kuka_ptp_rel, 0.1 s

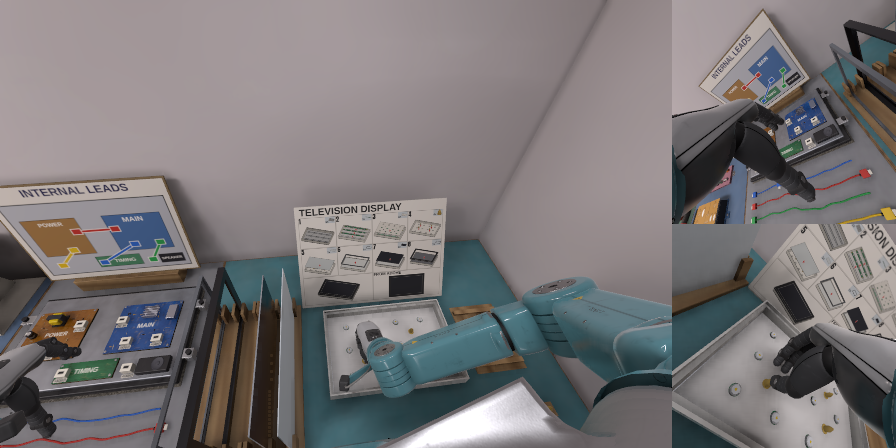R joints 33 39 -96 102 -7 -71 109, 322 -188 37, 0 0 -100, 97 -24 0, 13, tips 14 33 123, 24 62 125, 6 61 125. L joints -10 43 4 127 32 -74 23, 375 347 246, 0 0 -100, -100 0 0, 96, tips 15 12 123, 21 -106 124, 4 -106 125. Torso joints 511. Base. Head -20 45. Camera 96 -28 751, 67 -25 -70, -35 -94 0

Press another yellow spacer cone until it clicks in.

R: PTP_REL {A1 -0.27, A2 -0.26, A3 0.01, A4 -0.86, A5 -0.26, A6 0.57, A7 0.21}
R: GRIP(13.9)
L: PTP_REL {A1 0.14, A2 -0.02, A3 -0.10, A4 -0.05, A5 -0.03, A6 -0.07, A7 0.02}
